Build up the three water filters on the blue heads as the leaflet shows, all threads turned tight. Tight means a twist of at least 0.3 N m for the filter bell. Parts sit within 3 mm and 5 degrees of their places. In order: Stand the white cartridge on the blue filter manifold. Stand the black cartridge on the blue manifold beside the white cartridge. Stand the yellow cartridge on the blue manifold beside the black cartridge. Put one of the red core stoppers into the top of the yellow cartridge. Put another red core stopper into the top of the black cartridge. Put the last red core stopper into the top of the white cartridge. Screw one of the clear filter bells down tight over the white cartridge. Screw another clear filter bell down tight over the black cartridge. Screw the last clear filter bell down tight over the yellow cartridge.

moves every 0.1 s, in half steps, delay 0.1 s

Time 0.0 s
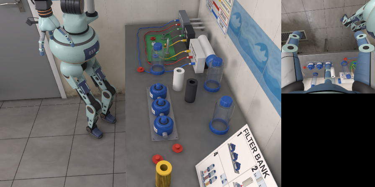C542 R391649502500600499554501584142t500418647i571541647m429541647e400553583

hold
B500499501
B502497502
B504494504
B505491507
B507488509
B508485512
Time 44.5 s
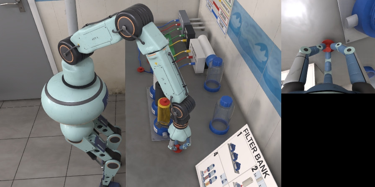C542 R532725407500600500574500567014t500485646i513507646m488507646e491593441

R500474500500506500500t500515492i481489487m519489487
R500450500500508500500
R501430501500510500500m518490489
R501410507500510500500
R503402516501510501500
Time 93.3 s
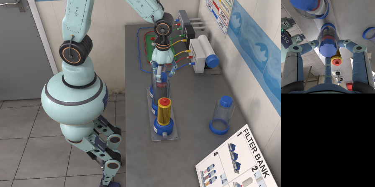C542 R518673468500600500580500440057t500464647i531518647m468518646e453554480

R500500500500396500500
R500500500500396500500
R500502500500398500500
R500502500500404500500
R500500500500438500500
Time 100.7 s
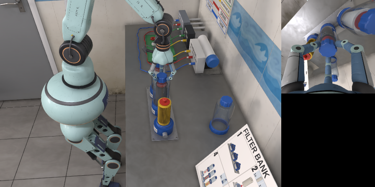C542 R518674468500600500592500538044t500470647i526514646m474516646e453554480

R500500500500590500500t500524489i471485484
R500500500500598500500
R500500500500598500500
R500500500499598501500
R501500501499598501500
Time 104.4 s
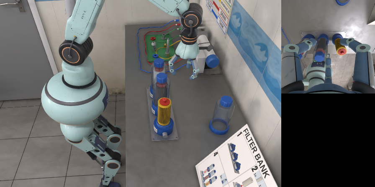C542 R546660455499600500468500405074t500455646i539522646m462523646e472563474

R591512461501408499500
R590516462500408500500
R590520462500408497500
R587526462500408497500
R583532463500408497500
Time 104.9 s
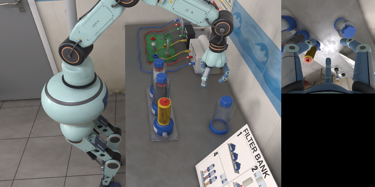C542 R571665444499600500552501415074t500455646i539522646m462523646e492582467

R574540468500408497500
R559544476500410497500
R536540486500430497500
R516530494500454497500
R504516499499476499500
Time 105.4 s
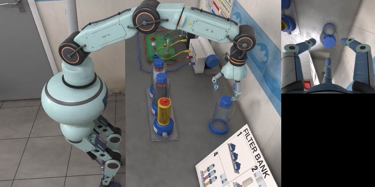C542 R586675438499600500596501474074t500455646i539522646m462523646e504601462

R500506500
hold
hold
hold
R500512503t500505500i496498500m504497500
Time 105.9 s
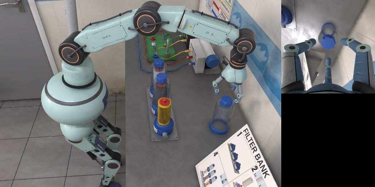C542 R586677438500600499598500480074t500455646i539522646m462523646e504600462

R498526504
R500532503t500505500i496498500m504497500
R499530501t500505500i496498500m504497500
R500524500t500505500i496498500m504497500
R500518500t500505500i496498500m504498500
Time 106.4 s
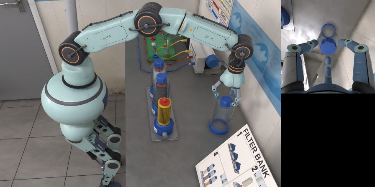C542 R586684438500600499598500480060t500463646i534519646m467519646e505602462

R500512500t500505500i496498500m504498500
R500508500t500504500i496498500m504498500
Rt500505500i496498500m504498500
Rt500504500i496498500m504498500
Rt500504500i496498500m499500500
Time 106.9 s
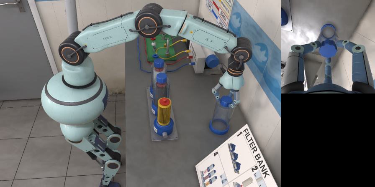C542 R586686438500600499598500480049t500469646i529516646m471517646e505603462

Rt500499500i496498500m499500500
R500498500501496499500t500501500i499500500m502499500
R500488500501480499500t500510496i489494496m514492495
R500474500500458500500t500520492i479487490m525486489
R497448500500438500500t500525489i472483484m530482484
R492424500500426500500t500523490
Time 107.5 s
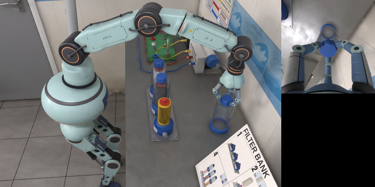C542 R586682438500600500600500502043t500472646i526515646m473516646e504600463

R475406499500420500500
R455402501500420500500
R438404500500422500500
R426410499500422500500
R418418499501422501500
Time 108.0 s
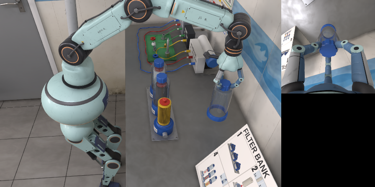C542 R577660438501600500577500563043t500472646i526514646m473516646e494585464

R414424497501424501500
R409428498500424500500
R407434498500426500500
R404440498500426503500
R401444498500426503500
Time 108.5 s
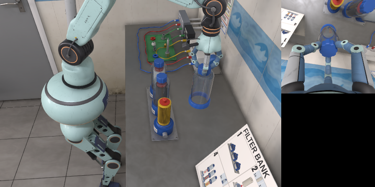C542 R553640438501600500516500599043t500472646i526514646m473516646e472564469

R398450498501426501500
R395458498500428500500
R405476500500428500500
R421494499501430501500
R452512498500444503500
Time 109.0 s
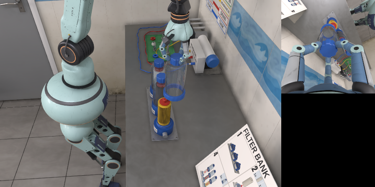C542 R524628438501600500444501583043t500472646i526514646m473516646e445552477

R480522499499462501500
R497516500500482500500
R500506500501494501500
hold
Ri472485485
